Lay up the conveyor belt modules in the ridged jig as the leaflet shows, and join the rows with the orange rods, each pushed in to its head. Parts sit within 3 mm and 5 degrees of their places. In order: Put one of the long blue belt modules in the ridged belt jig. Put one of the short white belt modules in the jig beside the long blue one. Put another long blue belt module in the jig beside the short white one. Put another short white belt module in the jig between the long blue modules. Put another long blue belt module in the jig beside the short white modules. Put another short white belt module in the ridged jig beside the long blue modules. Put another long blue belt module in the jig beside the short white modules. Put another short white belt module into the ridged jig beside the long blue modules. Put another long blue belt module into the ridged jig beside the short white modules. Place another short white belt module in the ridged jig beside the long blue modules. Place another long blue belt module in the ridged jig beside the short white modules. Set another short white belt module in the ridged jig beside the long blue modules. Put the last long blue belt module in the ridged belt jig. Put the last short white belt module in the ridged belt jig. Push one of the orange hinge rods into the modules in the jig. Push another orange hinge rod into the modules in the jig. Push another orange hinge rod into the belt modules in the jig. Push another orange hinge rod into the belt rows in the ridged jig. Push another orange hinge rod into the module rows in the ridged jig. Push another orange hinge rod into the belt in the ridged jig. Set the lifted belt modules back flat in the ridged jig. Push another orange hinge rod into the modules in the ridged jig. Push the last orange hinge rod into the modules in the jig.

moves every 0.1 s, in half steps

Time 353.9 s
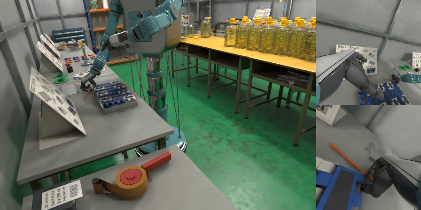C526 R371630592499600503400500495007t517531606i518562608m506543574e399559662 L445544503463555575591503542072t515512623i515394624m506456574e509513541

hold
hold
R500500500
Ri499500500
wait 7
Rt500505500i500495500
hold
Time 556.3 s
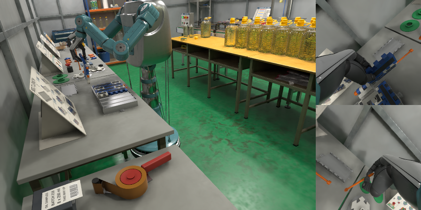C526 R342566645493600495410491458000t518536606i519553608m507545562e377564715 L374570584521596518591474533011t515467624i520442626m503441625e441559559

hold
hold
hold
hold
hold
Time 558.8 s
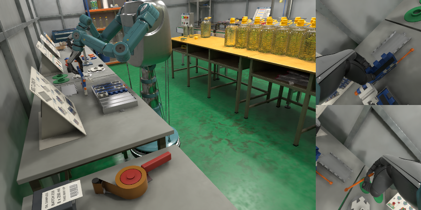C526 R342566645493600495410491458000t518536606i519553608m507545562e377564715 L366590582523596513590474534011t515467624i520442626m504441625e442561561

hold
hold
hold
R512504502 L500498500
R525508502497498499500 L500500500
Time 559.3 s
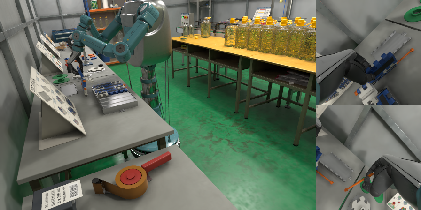C526 R344566645493600495410491458000t518536606i519553608m507545562e377564716 L366591582523596514590474534011t515467624i520442626m504441625e442561561

R541516504492494497500
R554522505486490493500 L500500500
R562526501483488490500
R566530497482486488500 L500500500
R563534490481484486500
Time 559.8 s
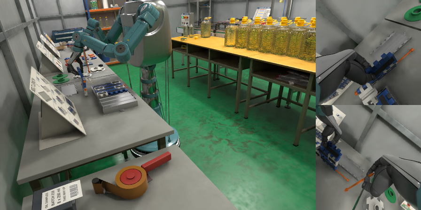C526 R359573645502598481414491450000t518536606i519553608m507545562e386572722 L366592582523596514590474534011t515467624i520442626m504441625e442562561

R560538483479484487500 L500498500
R557540475479486487500 L500498500
R554540470481486486500
R549542463483486486500 L500498500
R545542463482486484500 L500498500
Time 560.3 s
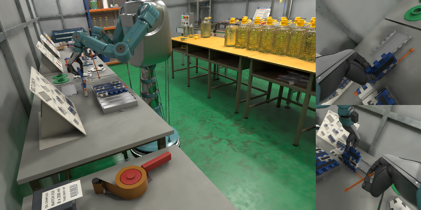C526 R374583636517592465420492440000t518536606i519553608m507545562e399580728 L366592582523596513590474534011t515467624i520442626m504441625e442562561

R543542464482486484500
R541540465483486486500
R534532468488490492500
R526524475493494494500
R520516485
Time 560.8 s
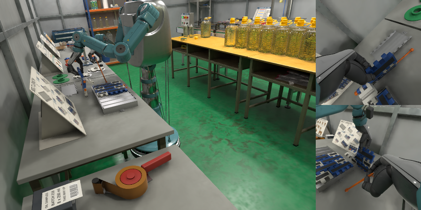C526 R384592628529586458426493434000t518536606i519553608m507545562e407584728 L366592582523596513590474534011t515467624i520442626m504441625e442562561

R511508491
R505504496498500501500
hold
hold
hold
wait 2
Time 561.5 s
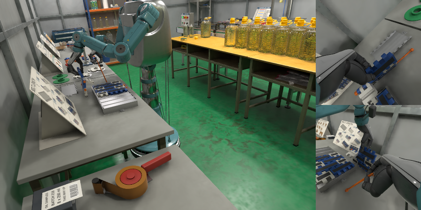C526 R385593627529585457426492434000t518536606i519553608m507545562e409584727 L366592582523596513590474534011t515467624i520442626m504441625e442562561

L502496499
hold
hold
hold
Lt505469486m500508496
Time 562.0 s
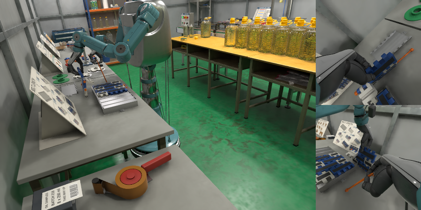C526 R385593627529585457426492434000t518536606i519553608m507545562e409584727 L366592582523596513590474534011t515467624i520442626m504441625e443562561

hold
R502502499
R504504498
R504506498
R502508499
R499510503502500499500
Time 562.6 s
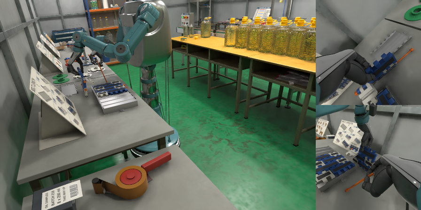C526 R385594626529586457426492434000t518536606i519553608m507545562e410585727 L366592582523596514590474534011t515467624i520442626m503441625e443562561

R494510507503500501500
R491508510504500505500
R488510512504500505500
R487510515504500505500
R485512515507500506500
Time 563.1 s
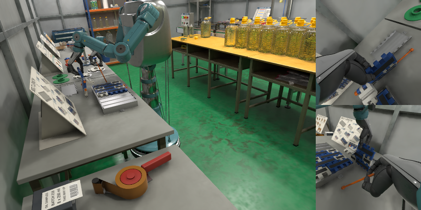C526 R383596629527587460426492433000t518536606i519553608m507545562e409584730 L366592582523596514590474534011t515467624i520442626m503441625e443562561

R484516518508500508500
R484518518508500508500
R484520518508500508500
R482522519508500508500t500503499i500497499m500499502
R482524519508500509500
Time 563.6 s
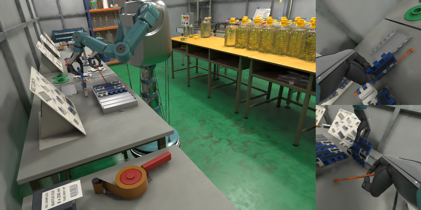C526 R377602634521592466426492433000t519536606i519553608m507545562e408582733 L366592582523596514590474534011t515467624i520442626m503441625e443562561

R484526518508500509500m500499503
R484526518510500509500t499502499i500498499
R484528518510500509500m500500503
R483528516508500509500
R485530515508500509500t500501500m500500502
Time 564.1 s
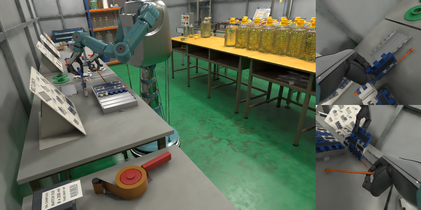C526 R373609639513596474427492432000t518538605i519551607m507544566e408582736 L366592582523596514590474534011t515467624i520442626m503441625e443562561

R490524513507500506500t500502499i500497499
R496514506m500500499
R498504501501500502500t500503499m500500498
Rt501504499i501496498m500500497
Rt500502500i500499499
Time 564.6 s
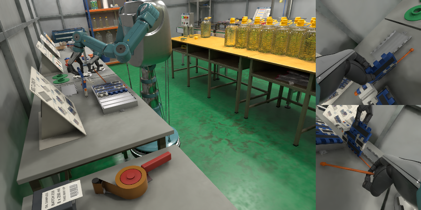C526 R371613641510597477427492432000t518539606i519550607m507544565e408581736 L366592582523596514590474534011t515467624i520442626m503441625e443562561

R500500500m500500501 L500498500
R500502500t500503499i500498499
R501506502503500501500t500502499i500498499
R499510503505500502500m500500502
R499514503505500502500
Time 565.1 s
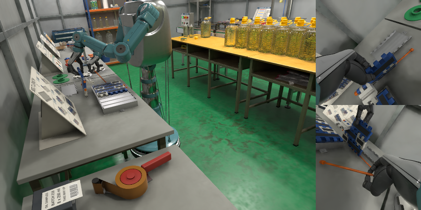C526 R371614641509597479428492431000t518539606i519551607m507544566e408582736 L366592582523596514590474534011t515467624i520442626m503441625e443562561

R498518501506500504500
R500520500508500503500
R500522500509500505500
R501526502509500505500
R501528502511500504500
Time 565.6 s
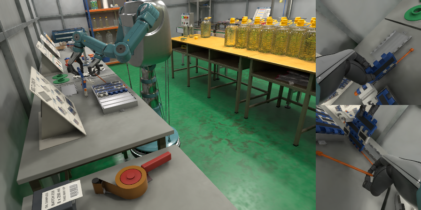C526 R370620642506599486428495431000t518539606i519551607m507544567e409583734 L366592582523596514590474534011t515467624i520442626m503441625e443562561

R500526500511500504500
R498524501511500504500
R499522503511500504500
R497520503509498505500
R497518503509498505500
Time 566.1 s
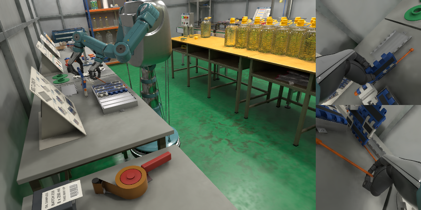C526 R370626642502600496428498430000t518539606i519551607m507544567e409584731 L366592582523596513590474534011t515467624i520442626m503441625e443562561

R499516503506500504500
R501512502505500502500
R501508502
R498504501
R498502501501500502500
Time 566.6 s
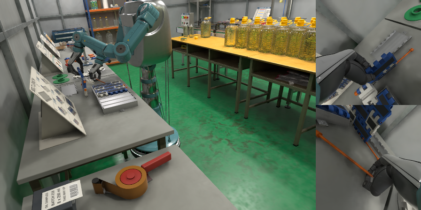C526 R370629643500600500429500430000t518539606i519551607m507544567e410584730 L366592582523596514590474534011t515467624i520442626m503441625e443562561

R500500500
hold
hold
Ri500499499m500500501
Rt500498500i500503500m499500502
Rt500494501i499509500m499501503
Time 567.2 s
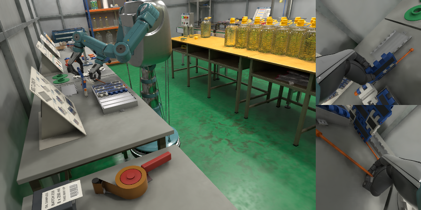C526 R369629643500600500429500430000t518538606i519552607m506544569e410584730 L366592582523596514590474534011t515467624i520442626m503441625e443562561

Rt500492502i499511500m499501504
Rt500494500m500500502
Rm500500502
Rm500500502
Rt500499500
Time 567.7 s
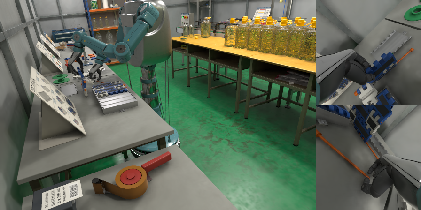C526 R369629643500600500429500430007t518532606i518563608m506545573e410584730 L366592582523596514590474534011t515467624i520442626m503441625e443562561

hold
Rm500499501
hold
Rm500499501
R500496500
R500488500
R497474499500502500500
R492458492500506500500
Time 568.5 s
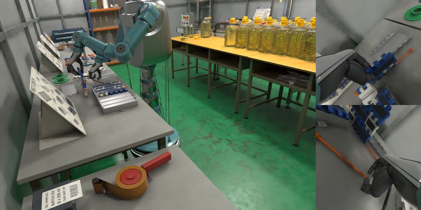C526 R369627643500600500428500430007t518531606i518563608m506543574e409584730 L366592582523596514590474534011t515467624i520442626m503441625e443562561

R483452477500512500500
R466470458502520499500
R455490441502526499500
R450500435500528500500
R450502435500528500500e468486420
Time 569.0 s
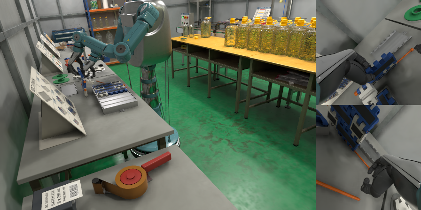C526 R360620631500600501417501445007t518531606i518563608m506543574e406585712 L366592582523596513590474534011t515467624i520442626m503441625e443562561

R455504441501526502500e461478430
R460504452501522502500
R471502463498514501500
R480500474498508501500
R489500485
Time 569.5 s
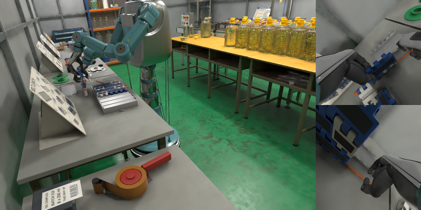C526 R351621620500600501409501459007t518531606i518563608m506543574e399580697 L366592582523596513590474534011t515467624i520442626m503441625e443562561

R495500493
hold
hold
R498508501
R498518501
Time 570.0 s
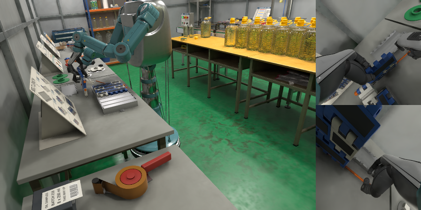C526 R350622619500600501408500460007t518531606i518563608m506543574e399580696 L366592582523596514590474534011t515467624i520442626m503441625e443562561

R500526500
R500528500501498502500
R500524500
R500518500
R502512499
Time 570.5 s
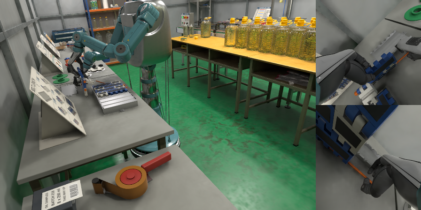C526 R349628618500600501409500459007t518531606i518563608m506543574e400581696 L366592582523596513590474534011t515467624i520442626m503441625e443562561

R502508499
hold
hold
hold
Rt500505500i500495500
Lt504469487i499526487m501507497
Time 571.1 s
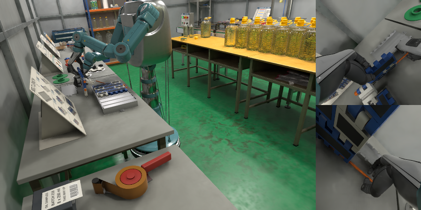C526 R350629618499600501409500459004t518533606i518561608m506543574e401581696 L366592582523596514590474534011t515467624i520442626m503441625e443562561

Ri500495500
Ri501495500
Ri501495500
Rt500501500i501495500
Rt500502500i500495500
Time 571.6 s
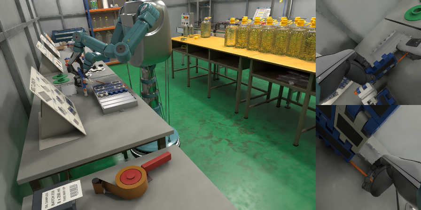C526 R350629618499600501409500459000t518536607i519554608m506543574e401581696 L366592582523596513590474534011t514467624i521442626m503441625e443562561

Rt500500499i500499499
Ri500499498m500500497
Rt500502498i500497498
Rt500503499m500500497
Ri500498500m500500497
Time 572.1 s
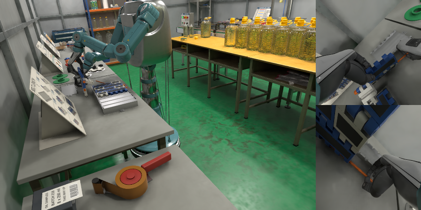C526 R350629618499600501409500459000t517536606i519553608m506543571e401581696 L366592582523596513590474534011t514467624i521442626m503441625e443562561

Rm500500497
hold
hold
Lt505468486
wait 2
L501496497
L502496495
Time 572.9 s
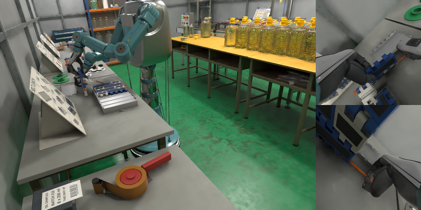C526 R350629618499600501409500459000t517536606i519553608m506543568e401581696 L366592582523596513590474534011t514467624i521442626m503441625e443562561

L506496489
L508496483
L510496478
R499502503 L512496473
L512496468
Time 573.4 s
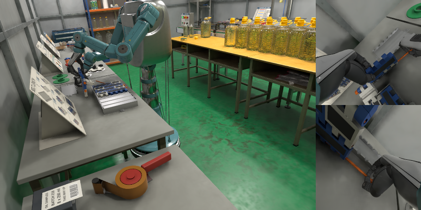C526 R350629618499600501409500459000t518536606i519553608m506543568e401581696 L368592577523596514590474534011t515467624i521442626m503441625e446562558

L513496466
L516494462
L518494462
L516494461
L514494463
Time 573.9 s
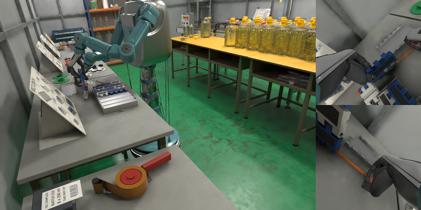C526 R350628617499600500409499459000t519536606i519553607m506543568e401581696 L372592569522596514591474534011t516467625i522442626m503442625e451561554

L516494461
R497510512502502499500 L516494461
L514494461t500467484i498523489m501509495
R493516518 L513494464
L511496469
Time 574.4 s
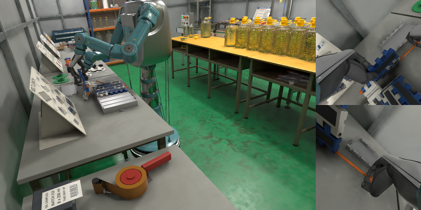C526 R351627615499600499409499459000t520536605i519552607m506543568e401581695 L374592564522596515591474533010t523466624i522441626m504442624e454561551

L510496472
hold
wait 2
R491518524 L506496480
L504496483
R491516524 L500496491
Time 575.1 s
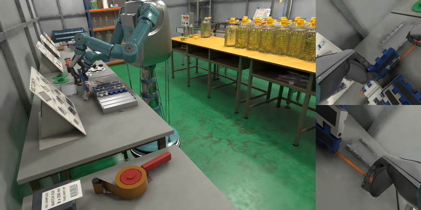C526 R351627616499600499409499459000t520536605i519552607m506543568e401581694 L375592563522596514591474533010t524466624i522441626m504441624e454561551

R490514522 L498496496
R490510522 L496496502
R493506518 L495496504
L495496504
R494504511 L497496503
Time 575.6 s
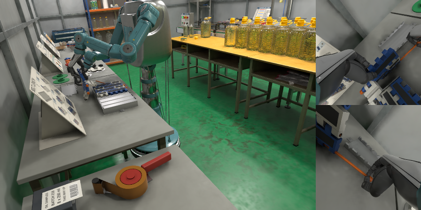C526 R350627617500600500409500459000t519536606i519553608m506543568e401581695 L373592566522596514591474533010t523466624i521441626m504441624e452561552

R495504509
hold
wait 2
R498502505
R498500505
R498498505 Lt498468485m501509496
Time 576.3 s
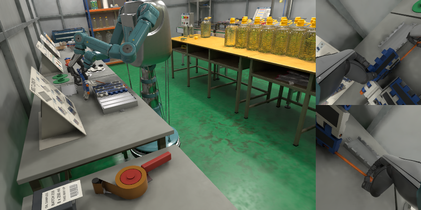C526 R350627618500600500409500459000t519536606i519553608m506543568e400581696 L373592566523596514590474534010t523466624i521441626m504441624e452561553

R498498505
R498498505
hold
hold
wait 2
L500494500497500499500
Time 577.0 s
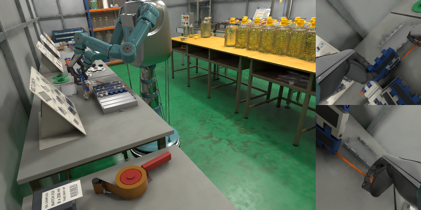C526 R350626618500600500409500459000t519536606i519553608m506543568e400581696 L373592566523596514590474534010t523466624i521441626m505441624e452561553

L498492501
L497492503495500498500
L497492503495500498500
L498490505495500498500
hold
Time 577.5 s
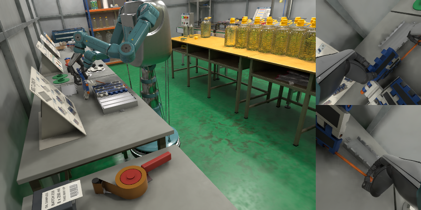C526 R350626618500600501409500460000t518536606i519553608m506543568e400581696 L373591567524597510590474535010t523466624i521441626m505441625e450560553

L499494503497500499500
Rt501502499i501497498
L499496503
hold
hold
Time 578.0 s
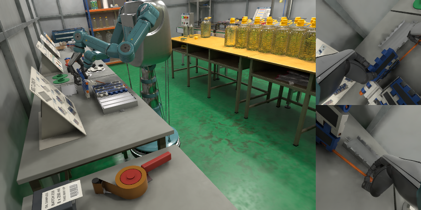C526 R350626618500600501409500460000t519536606i519553608m506543568e400581696 L372590567524597509590474535010t523466624i521441626m505442624e449560554

L500496500
hold
R499498503
R498498505
R497500508
R497500508
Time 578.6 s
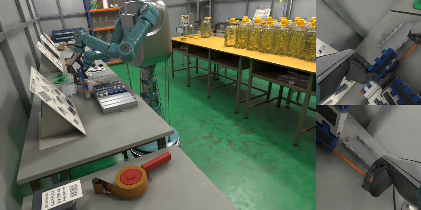C526 R349626619500600501409500460000t519536606i519553608m506543568e400581697 L372590567524597509590474535010t523466624i521441626m505442624e449560554

R497500508
R496500511
R496498511
R496498511 Lt499468485
R496500511
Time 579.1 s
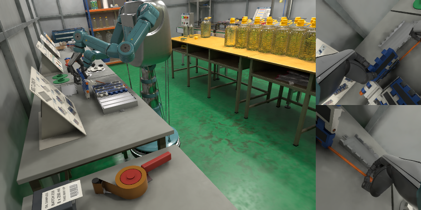C526 R348626621500600500409500460000t519536606i519553608m506543568e400581699 L372590567524597509590474535010t523466624i521441626m505442624e449560554

R494500511
R494498511
R496498511
R496500511
R496500511
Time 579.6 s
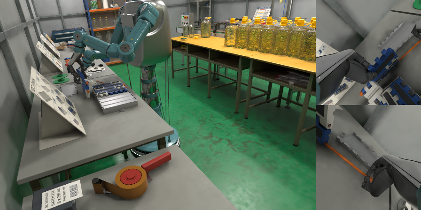C526 R347626625500600501409500460000t519536606i519553608m506543568e399581701 L372590567524597509590474535010t523466624i521441626m505442624e449560554

R494498511
R494498511
R496500511
R496500511
R496498511
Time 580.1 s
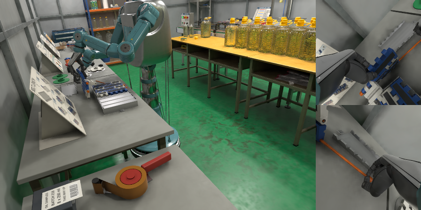C526 R345626627500600501409500460000t519536606i519553608m506543568e399581704 L372590567524597509590474535010t523466624i521441626m505442624e449560554

R496498511
R494500511
R494500511
R496500511
R496500511
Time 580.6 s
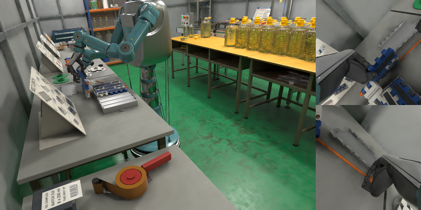C526 R344626630500600501409500460000t519536606i519553608m506543568e399581706 L372590567524597509590474535010t523466624i521441626m505442624e449560554

R496498511
R496498511e492496512
R496498511
R495498509
R496500506
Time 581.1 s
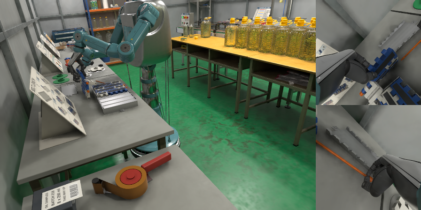C526 R343625633500600501409500460000t519536606i519553608m506543568e397581708 L372590567524597509590474535010t523466624i521441626m505442624e449560554

R498500505
hold
hold
hold
R503502503500502500500
R507502506498506501500
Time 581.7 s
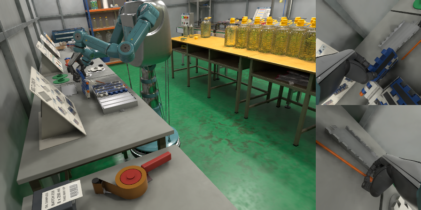C526 R342625634500600501408500460000t519536606i519553608m506543568e398581709 L372590567524597509590474535010t523466624i521441626m505442624e449560554

R513502510497510499500
R520504511497512497500
R526506515495516498500
R529508516495518498500
R530508518495520498500
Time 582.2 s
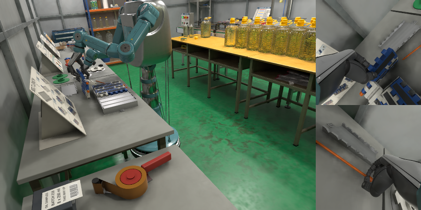C526 R348627637501600497404500472000t519536606i519553608m506543568e403584711 L372590567524597509590474535009t523466624i521441626m505442624e449560554

R531506515496520500500
R527506512496518500500
R524506509496514500500
R516504506496510500500
R511504504497508499500 Lt500468485
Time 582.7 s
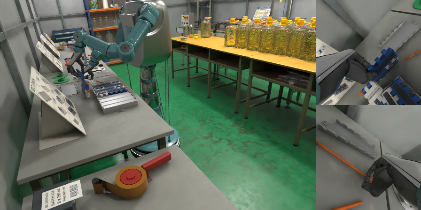C526 R354628640501600492401500486000t519536606i519553608m506543568e411587713 L372590567524597509590474535009t523466624i521441626m505442624e449560554

R505502502
hold
hold
Lm500506497
hold
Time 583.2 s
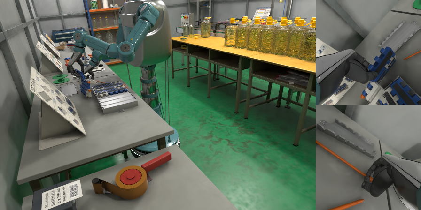C526 R355629640501600492401500488000t519536606i519553608m506543568e412587713 L372590567524597509590474535008t525465624i521441626m505443624e449560554

hold
Ri500498499
Rt500501500i500499500
Rt500499500i500501500 Lt497469485
hold
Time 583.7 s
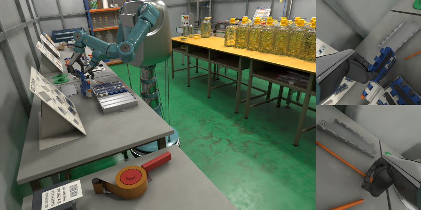C526 R355629640501600492401500488000t519536606i519553608m506543568e411587713 L372590567524597509590474535008t525465624i521441626m504443624e449560554

Rt500498500i500502500
Rt500496500i500506500m500500501
Rt500494501i499509500m500500503
Rt499496500m500500504
Rt499499500i499504500m500500504 Lt496469485
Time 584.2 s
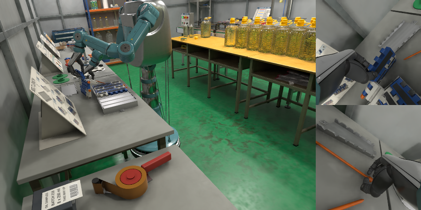C526 R355629640501600492401500488007t519531607i519561608m506543571e411587713 L372590567524597509590474535008t525465624i521441626m504443624e449560554

Rm500500503
hold
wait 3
R500498500
R500490500
R500480500
